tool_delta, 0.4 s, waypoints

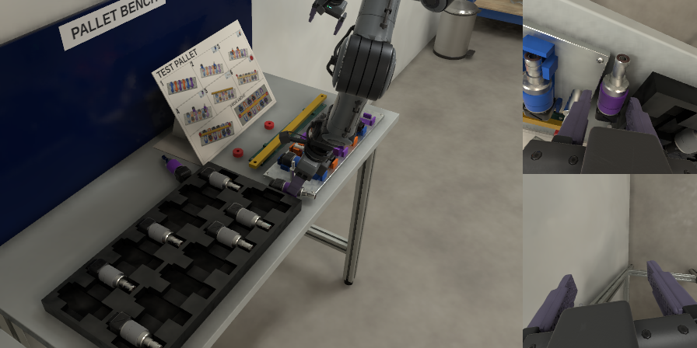R 231 799 1887, -17 90 39, 87 33 -37, 94. L 92 900 1086, -33 93 18, -40 4 -92, 48. Base. Camera 948, 0 63 78, 100 0 0

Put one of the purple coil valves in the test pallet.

R500500500 L500500522 B500500500
